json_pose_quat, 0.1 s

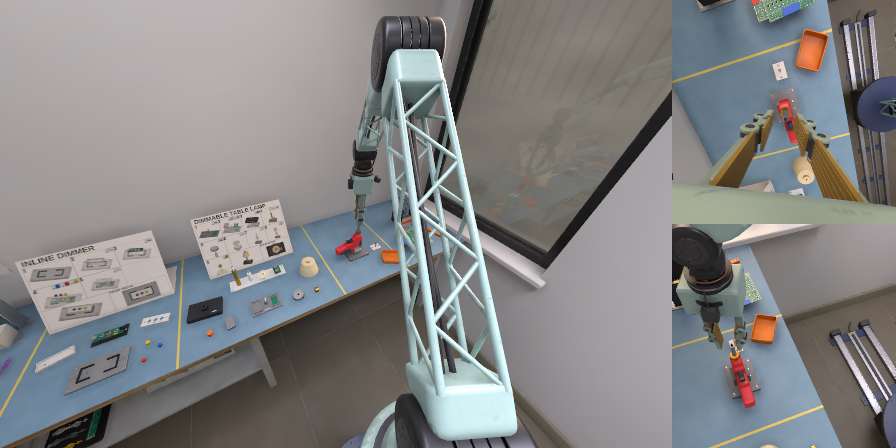R 814 -361 231, 0 -1 -100, -91 42 -1, 42. Camera 57 169 866, 71 -38 -59, -47 -88 0
{"arm": {"position": [0.814, -0.361, 0.231], "rotation": [0.000, -0.539, 0.843, -0.004], "gripper": 0.042}}

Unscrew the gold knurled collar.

{"arm": {"position": [0.811, -0.360, 0.206], "rotation": [-0.002, -0.484, 0.875, 0.000]}}
